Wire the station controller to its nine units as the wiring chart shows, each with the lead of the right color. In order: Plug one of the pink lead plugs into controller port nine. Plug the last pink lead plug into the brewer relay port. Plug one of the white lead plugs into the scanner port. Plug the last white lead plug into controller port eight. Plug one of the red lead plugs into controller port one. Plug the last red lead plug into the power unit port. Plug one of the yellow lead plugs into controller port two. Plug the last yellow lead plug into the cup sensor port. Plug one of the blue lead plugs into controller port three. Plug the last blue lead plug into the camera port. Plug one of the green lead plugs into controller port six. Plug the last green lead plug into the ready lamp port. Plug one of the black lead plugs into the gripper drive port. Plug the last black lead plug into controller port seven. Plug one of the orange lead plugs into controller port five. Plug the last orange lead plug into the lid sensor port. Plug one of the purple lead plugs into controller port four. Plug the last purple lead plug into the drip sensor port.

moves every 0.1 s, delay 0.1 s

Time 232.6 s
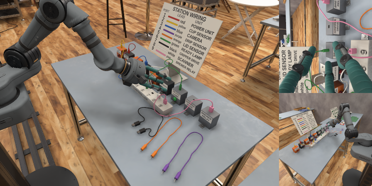C539 R526634429580558515484545412046e428547423

R483503487487507518500
R485505489490505516500
R487505490491504515500
R489505490493503514500
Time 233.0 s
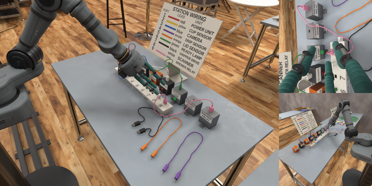C539 R519635424566575500469528409046e426542425

R490505491495502512500e514490483
R490506491496502511500e513494482
R489506491497501512500e512498485
R485510490497501517500e516502486
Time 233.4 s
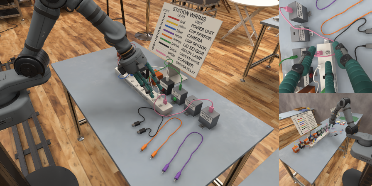C539 R515637420552585492462514409046e431538421

R481515488497500522500
R479519487499499525500
R478520488501499526500
R479520489502499524500
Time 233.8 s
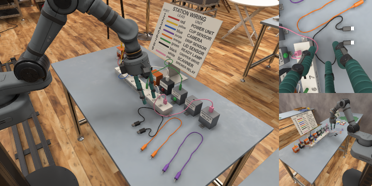C539 R505645415517598489460497408046e443543414

R482519490503499521500
R486515492503499517500
R490511494503499513500
R494506497502499507500
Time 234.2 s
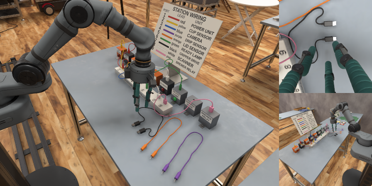C539 R499651411491599493464490407046e454551409

hold
hold
R500500500
R500501500500500500490
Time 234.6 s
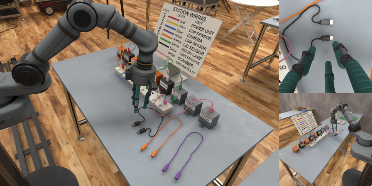C539 R498652411490599494464490407046e454552409

R502510497
R504521495
R505529493
R505532493500499500500
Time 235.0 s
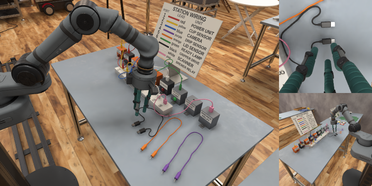C539 R500660409489599494464490407036e458556408

R503530494
R501526496
R499520498
R499514499500500499497
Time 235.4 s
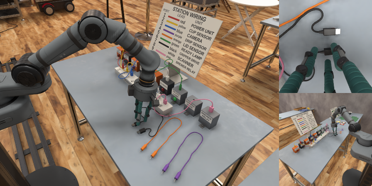C539 R501670407489599494465490407036e462562407

R499507499
hold
R500501500
R500502500500500500467
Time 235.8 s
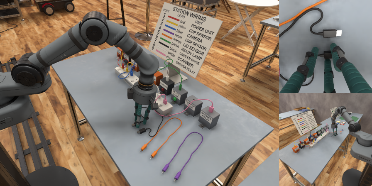C539 R500673407490599494465490407033e463563407

R500502500
R499502500
hold
hold
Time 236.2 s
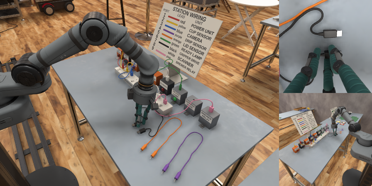C539 R500673407490599494465490407022e463563407

hold
hold
hold
R499489499
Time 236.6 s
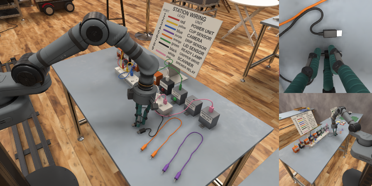C539 R500673407490599494465490407021e463563407

R498475499
R497458498
R497447498500500499500
R502441498500500495500
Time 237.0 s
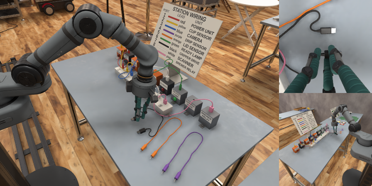C539 R499660406491599494465491407021e458557406

R507441500500501489500
R515452503500501483500
R521467504500502478500
R525480505500502476500
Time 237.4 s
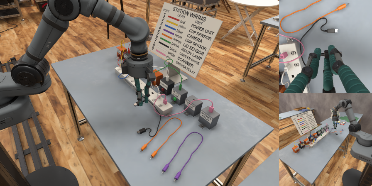C539 R504638407511599494463498407020e444542405

R526487506501502475500
R527491506502501474500
R527494507503500474500
R527496508506499475500
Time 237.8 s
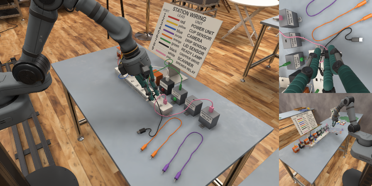C539 R516632409551586495463517409020e432535408

R527496510508497476500
R527497509510495478500
R527498508512494479500
R527499507514492480500
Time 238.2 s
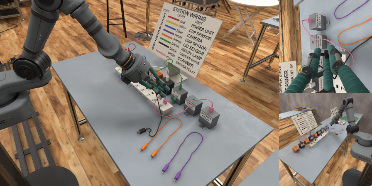C539 R527631413574567508476537410020e433537410

R526501507516490482500
R525502509517488483500
R525503509517487484500
R526506510517486485500
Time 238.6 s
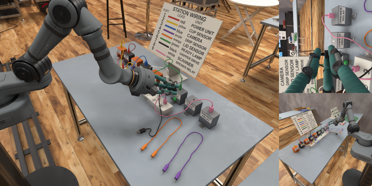C539 R539631417586538535504562421020e451550395

R529510510516487485500
R534518512513490488500
R538526514509493491500
R535527515505496495500
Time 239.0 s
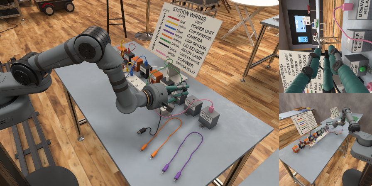C539 R554638422583515554528573437020e467575387

R530523513
R524516511
R518510508
R510505503
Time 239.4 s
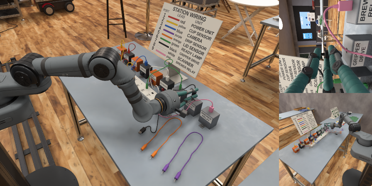C539 R565645427582512556530573439020e471587390

hold
R500501499
hold
hold
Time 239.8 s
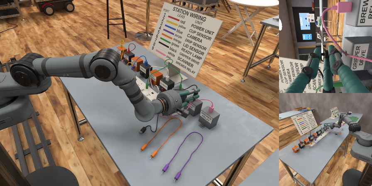C539 R565645427583513555530573439020e471588391

hold
hold
R500501501500500499500
R500503501500500497500
R500505501
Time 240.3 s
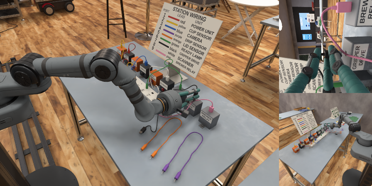C539 R565646427583512555530573439020e471589391

R500507500
R500508500
R500509500
R500506500
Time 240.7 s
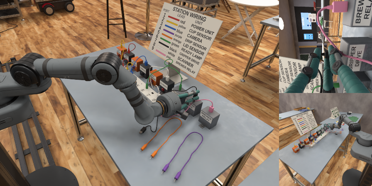C539 R565649427583510555532572439020e472593390

hold
hold
hold
hold
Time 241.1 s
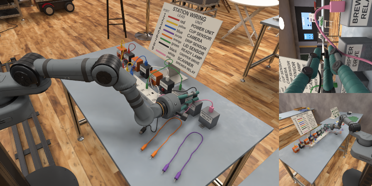C539 R565649427583510555532572439020e472593390

hold
R501507501
R501512501499500502500
R501515500500500503500
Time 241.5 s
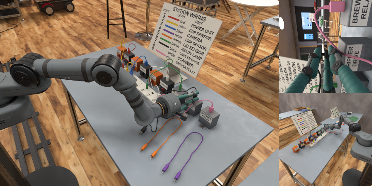C539 R565649427583510555532572439020e472594391

R501516500500499504500
R501517500499500502500
R500514501498502501500
R501513501497503502500
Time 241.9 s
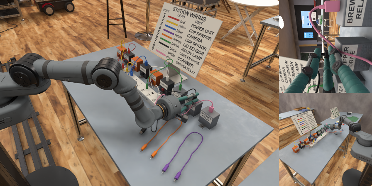C539 R565651427582510556533572439020e472597390

R501512501497502504500
R501507500500501503500
R501501500502500502500
R501499500501499501500
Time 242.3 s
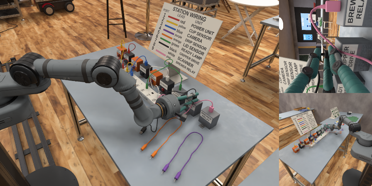C539 R565651427584510554532571438020e472595391

hold
hold
hold
hold
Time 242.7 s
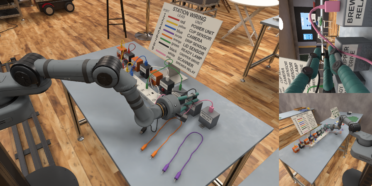C539 R565651427583511555531572438020e472595391

hold
R500499500500500500512
hold
hold
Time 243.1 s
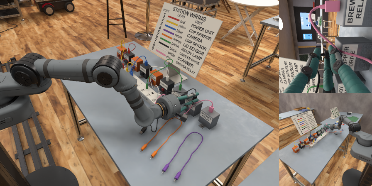C539 R565651427583511555531572438025e472594391

R500501500
hold
hold
R495499496
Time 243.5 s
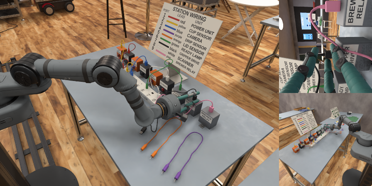C539 R565651427583511555531572438033e472594391

R485496490
R477486484501500500513
R473471481502501501500
R477465481508504508500
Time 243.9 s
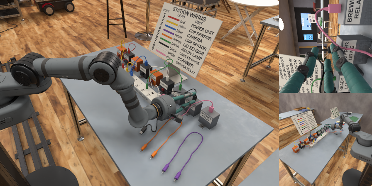C539 R558647422583511554530573439034e471589388

R486469483518510518500
R495480486526514524500
R500489489528516526500
R502494490528517526500
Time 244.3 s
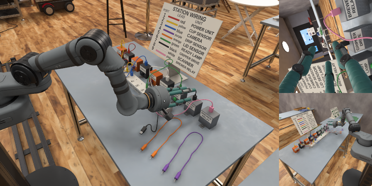C539 R553635414588522543494594465045e463567388

R502496489528518525500
R500497489529519523500
R499497489529520522500
R498498490528522522500
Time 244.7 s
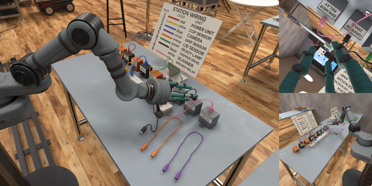C539 R553634410588535532461592508045e459559391

R497498490527523521500
R496499490527525519500
R495499490527526518500
R494500491527527517500
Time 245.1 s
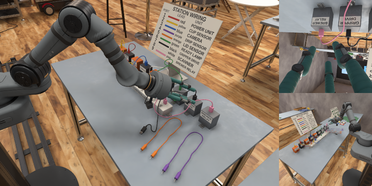C539 R552634406584550519449563559045e454551394

R493500491527529516500
R492501491526530515500
R491502492525531513500
R489503492525532512500
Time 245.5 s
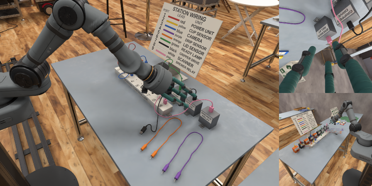C539 R548634401576565506479516596045e449546398

R488503493524532512500
R487503493523533511500
R487504494522534510500
R485505496521535509500
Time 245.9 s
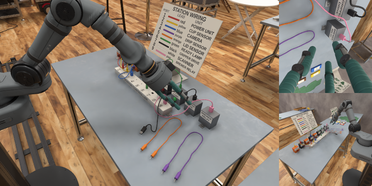C539 R543635399566575498522484596046e447545401

R484505495520536509500
R483506494519538508500
R482507493517538508500
R481507495516539507500
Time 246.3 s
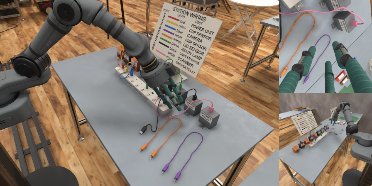C539 R536637398553584491569464562046e446548409

R481507497515539507500
R480508498514540506500
R480509498513540506500
R479510500511540506500
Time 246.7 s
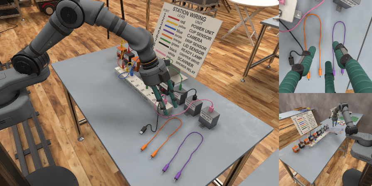C539 R526641397534593485593465495046e447552413

R479510501510541506500
R478510502509542506500
R477510503508541505500
R477511504506541505500
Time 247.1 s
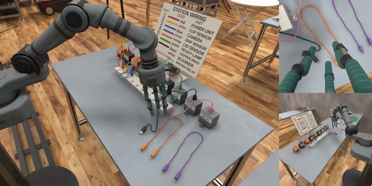C539 R518645397519597483579475443046e449555414

R476512504505542506500
R477512505505540506500
R479511504504536506500
R483508503503530505500
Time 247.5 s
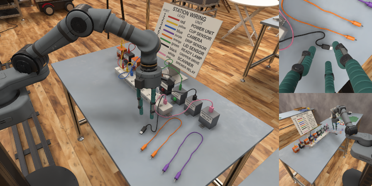C539 R507650400499599487527487405045e452560414

R487506503502523504500
R492504502501514502500
R496502501501506501500
hold
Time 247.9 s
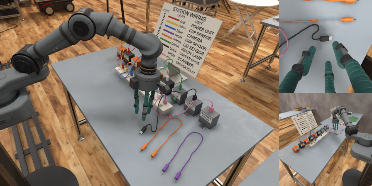C539 R503652401493599490505490401046e453562414

hold
hold
R503513498500497500487
R506525496500495500500
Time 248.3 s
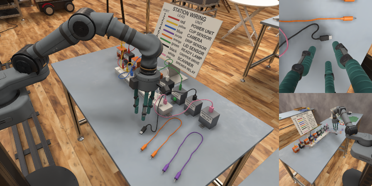C539 R504652401493599490505491401046e453562413

R507532495500495500500
R507532496500495500500
R504528497500496499500
R502523498
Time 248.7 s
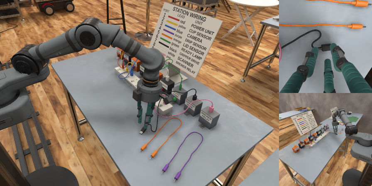C539 R506666399492599490512491401032e457569412

R500518498500499499500
R499513499
R499506500
R499504500500500500495
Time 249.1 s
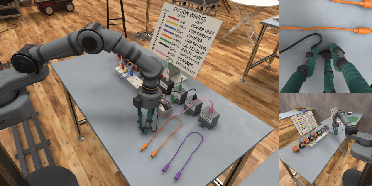C539 R506672398494599490514490401032e459573412

R500504502
R501504503
R501505503
R501505502500500501473
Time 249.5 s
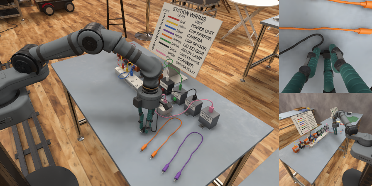C539 R507673399494599490513491401027e459574412

hold
hold
hold
hold
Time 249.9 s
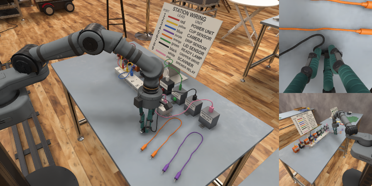C539 R507673399494599490513491401021e459574412

hold
hold
hold
R499502501499500501513
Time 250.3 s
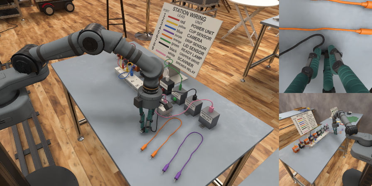C539 R507673399494599490513491401020e459574412

R499500501
R500496500
R501492498500500501519
R499488492
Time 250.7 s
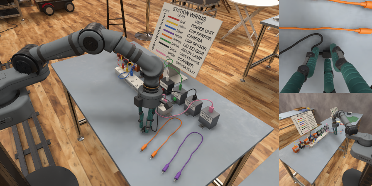C539 R507671399493599490513490401039e459573412

R495488485
R493493484
R493499488
R496501494
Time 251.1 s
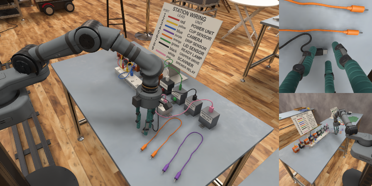C539 R505668393493599490513491401043e458571409

hold
hold
hold
R503504503500501500500
R506509505500502500500
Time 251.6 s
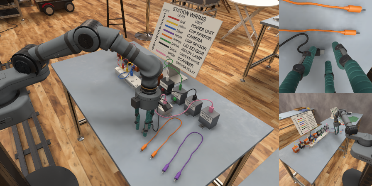C539 R505668392493599490513491401043e458571409

R505511504
R503511501
R501507499
R500503501500500499494
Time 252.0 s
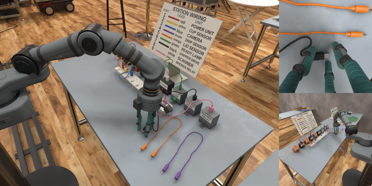C539 R506673394493599490512491401043e460574409

R502502506
R504502512500500500490
R504502514
R503501512500500500495
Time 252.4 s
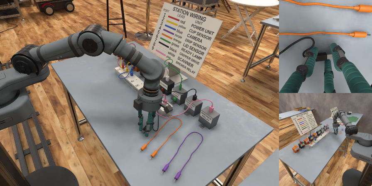C539 R507673396494599490511490401033e460575410

R501501509
R501502506
R502502504
R503502502500500501473
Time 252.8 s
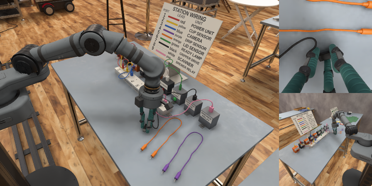C539 R509673400494599490511490401027e460576412

hold
hold
hold
R501502501
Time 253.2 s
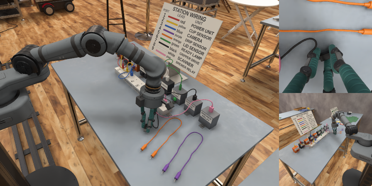C539 R509673400493599490511490401024e461576412

hold
hold
hold
R501501501500500500510
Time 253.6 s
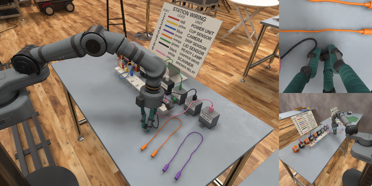C539 R509673400493599490511490401023e461576412

R501501501500500500516
R501500500
R500499500
R500495500
